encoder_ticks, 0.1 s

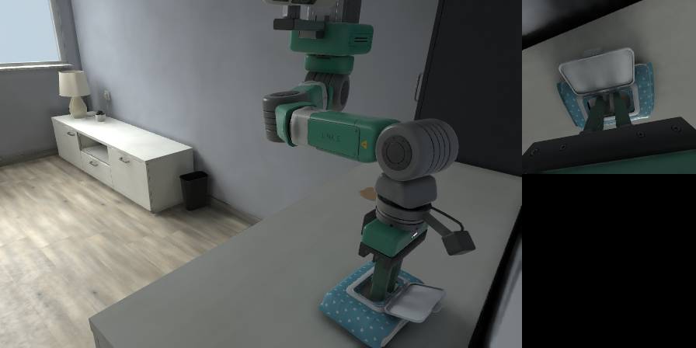R joints -11 88 -81 60 84 -98 -13, 491 415 901, 0 -2 -100, 99 -11 0, 17. Torso joints 18. Base. Camera 938 536 1260, -71 -59 -39, -65 76 3
1918,3055,1124,2727,3003,937,1897,17,18,0,0,2048

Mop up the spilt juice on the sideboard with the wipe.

1921,3049,1122,2732,3000,941,1898,8,17,0,0,2048
